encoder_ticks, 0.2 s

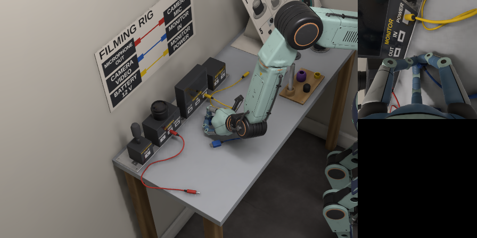R joints -31 54 103 -100 56 -21, 547 129 21, 66 -52 -55, -43 34 -84, 3, tips 0 -7 141, 10 3 143, -11 3 143. Torso joints 280. Base. Camera 233 1287 1309, 24 -64 -73, -96 -25 -9
1692,2661,3215,914,2685,1808,3,0,-7,141,10,3,143,-11,3,143,280,0,0,2048

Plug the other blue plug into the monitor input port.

1686,2658,3241,868,2683,1834,17,0,5,134,-22,-7,117,22,-7,117,280,0,0,2048
